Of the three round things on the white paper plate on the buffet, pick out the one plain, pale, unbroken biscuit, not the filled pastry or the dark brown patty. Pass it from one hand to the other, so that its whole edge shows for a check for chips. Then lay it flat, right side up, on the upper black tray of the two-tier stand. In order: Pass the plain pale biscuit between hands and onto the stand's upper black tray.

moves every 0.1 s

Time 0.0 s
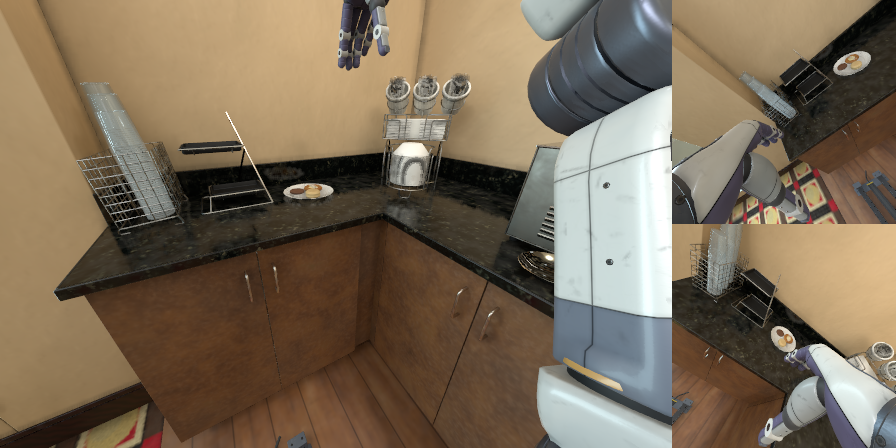C526 R512478366500600500453500589096t515488623i521606624m504606625r487607622l472604602e559490303 L425470311500600500546500411096t515512623i521394624m504394625r487393622l472396602e433483235 E472526

hold
Rm500498500
Ri498500500m500481499r500489501l500498501
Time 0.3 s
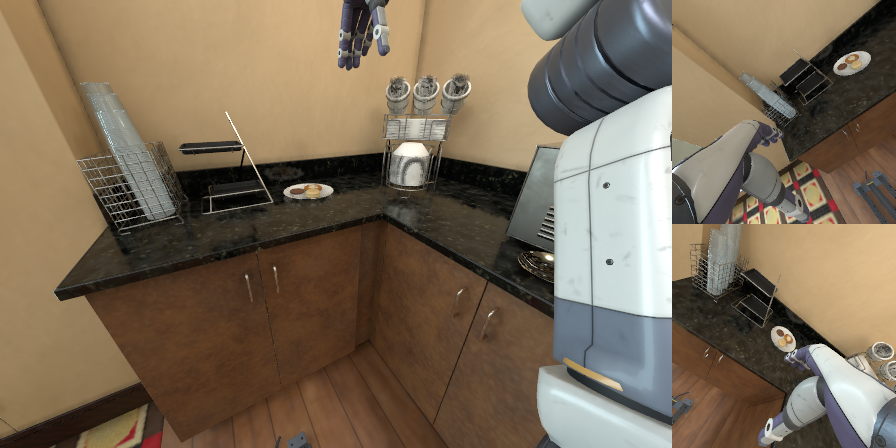C526 R512478366500600500453500589096t515488623i521606624m504605625r487607622l472604602e559490303 L425470311500600500546500411096t515512623i521394624m504394625r487393622l472396602e433483235 E472526

Ri496500500m500456485r500458494l502476507
Ri495500500m502444462r502436467l506446496
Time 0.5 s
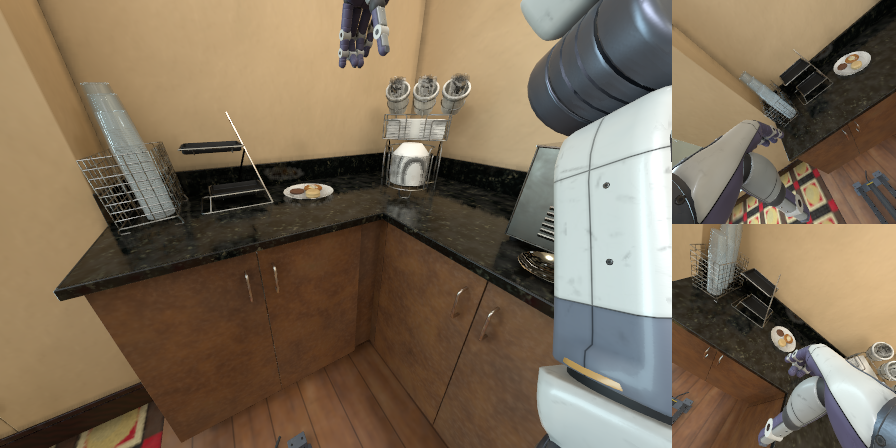C526 R512478366500600500453500589087t515488623i518605624m504574619r487580621l473591608e559490303 L425470311500600500546500411096t515512623i521394624m504394625r487393622l472396602e433483235 E472526

Ri496500500m502457456r503447447l507438468
Rm502480467r502475452l504460454
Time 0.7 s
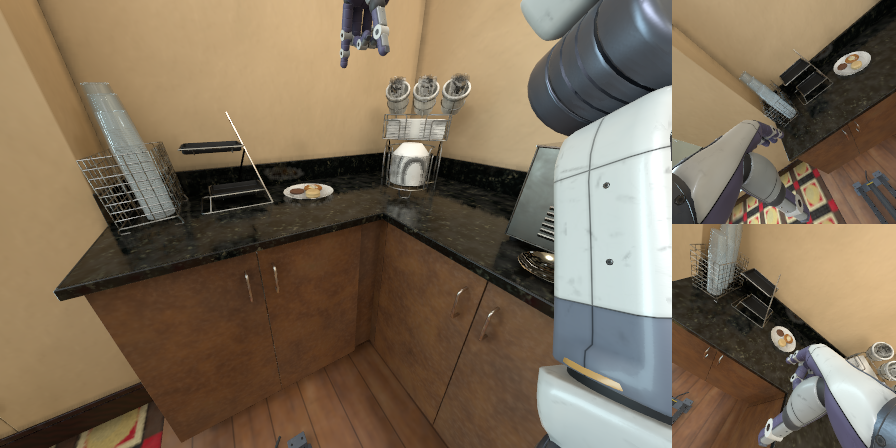C526 R512478366500600500453500589074t515488623i516605624m505548592r489544593l477552599e559490303 L425470311500600500546500411096t515512623i521394624m504394625r487393622l472396602e433483235 E472526

Rl502486464
Rm500498493
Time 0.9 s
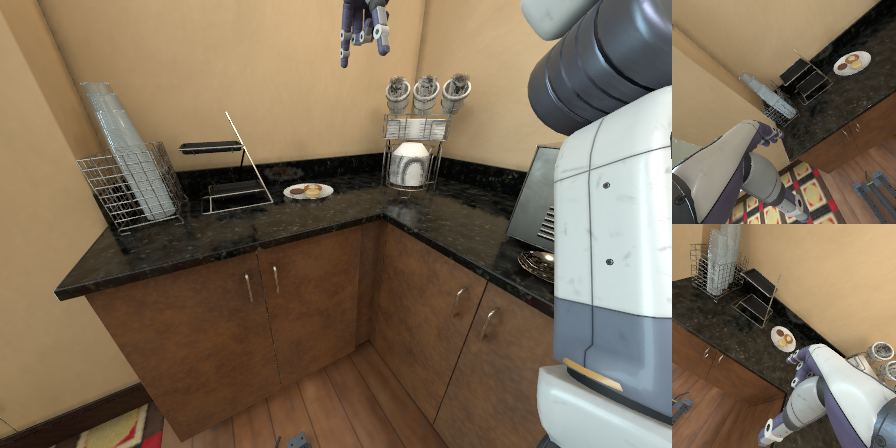C526 R512478366500600500453500589072t515488623i515605624m506543578r490540568l478538565e559490303 L425470311500600500547500411096t515512623i521394624m504394625r487393622l472396602e433483235 E472526

Rm500500495r500500498l501500497
Rr500500499l501500498 Lm500502500
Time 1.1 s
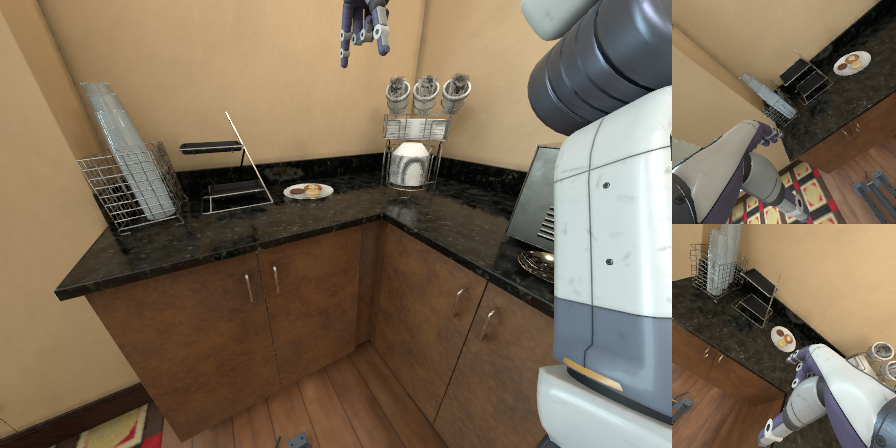C526 R512478366500600500453500589072t515488623i515605624m506543575r490540567l479538563e559490303 L425470311500600500547500411096t515512623i521394624m504394625r487393622l472396602e433483235 E472526

Rl501500498 Li498500500m500519499r500511501l500502501
Li496500500m500544485r500542494l502524507
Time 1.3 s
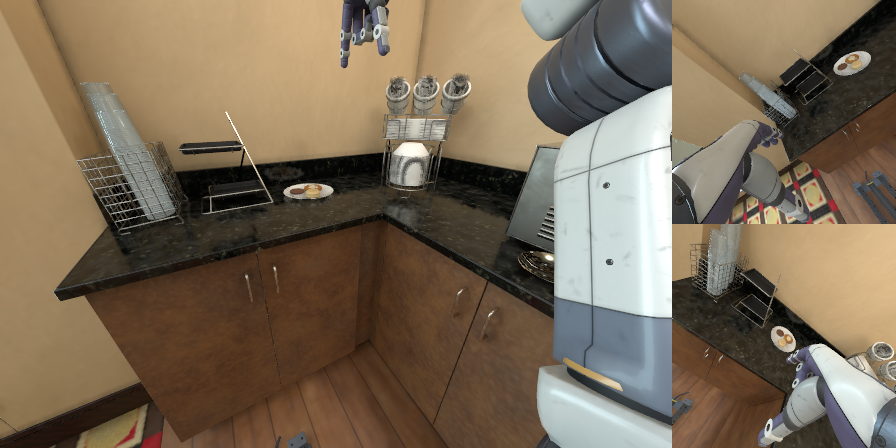C526 R512478366500600500453500589072t515488623i515605624m506543574r490540567l479538562e559490303 L425470311500600500547500411096t515512623i520394624m504405625r487399622l472397603e433483235 E472526

Rl500500498 Li495500500m502556462r502564467l506554496
Lm502543456r503553448l507562468
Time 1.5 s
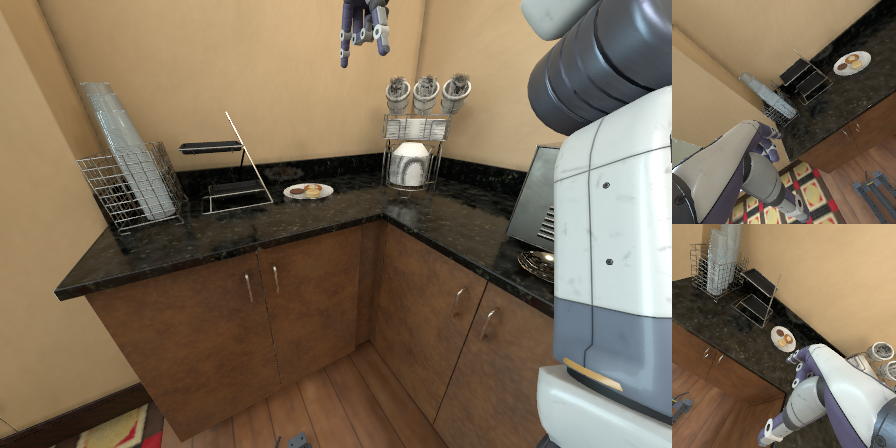C526 R512478366500600500453500589072t515488623i515605624m506543574r490540566l479538562e559490303 L425470311500600500547500411081t515512623i518394624m504437611r488435615l474421609e433483235 E472526

Li498500500m502520467r502525452l504540454
Rl500501499 Ll502514464
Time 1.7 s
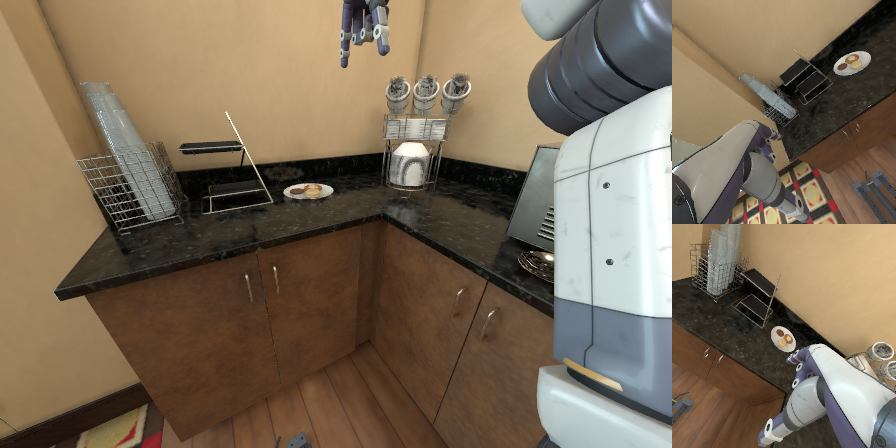C526 R512478366500600500453500589072t515488623i515605624m506543574r490540566l479538561e559490303 L425470311500600500547500411071t515512623i516396624m506456580r490460571l478462570e433483235 E472526

Lm500502493
Lm500500495r500500498l501500497
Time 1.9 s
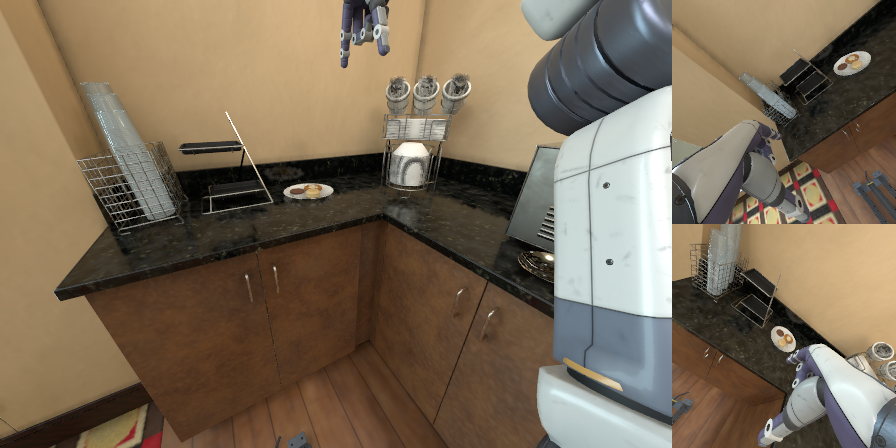C526 R512478366500600500453500589072t515488623i515605624m506543574r490540566l478539560e559490303 L425470311500600500547500411071t515512623i516395624m506457577r490460567l478462564e433483235 E472526

Lr500500499l501500498 B503500497
Ll501500498 B512500490
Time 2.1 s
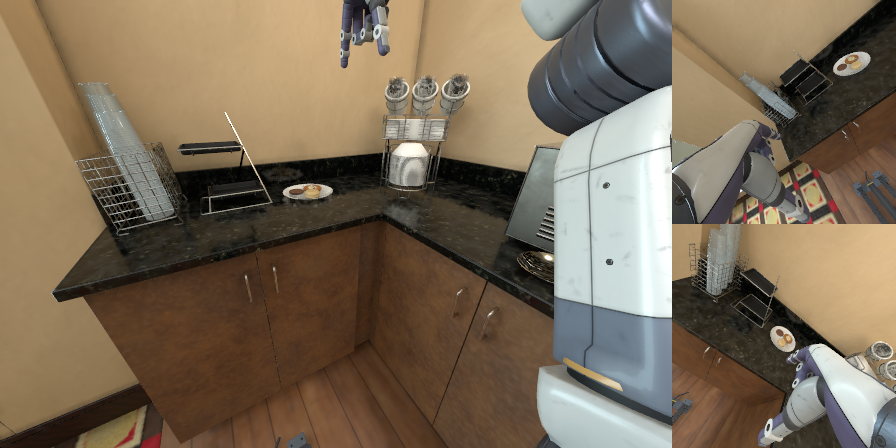C526 R512478366500600500453500589072t515488623i515605624m506543574r490540566l478539560e559490303 L425470311500600500547500411072t515512623i516395624m506457574r490460567l479462563e433483235 E472526

B524500481
Ll500500498 B536501471
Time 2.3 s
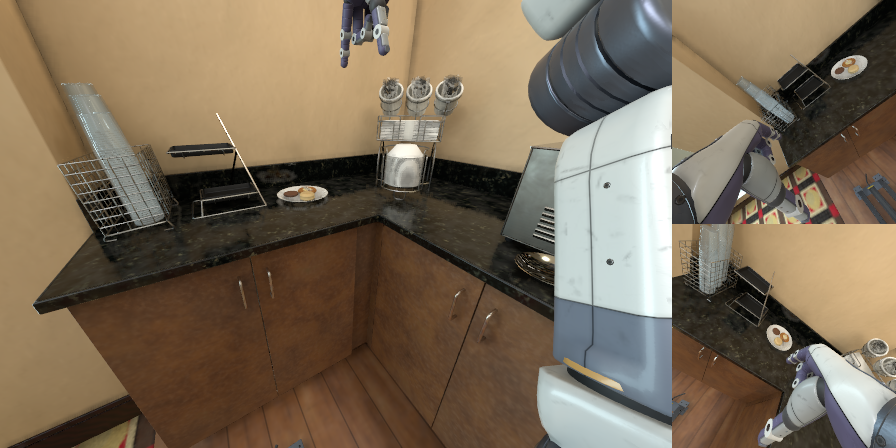C526 R512477366500600501453499589072t515488623i515605624m506543574r490540566l478539560e559490303 L425470311500600500547500411072t515512623i516395624m506457574r490460566l479462562e433483234 E472526

B546502463
B553503457
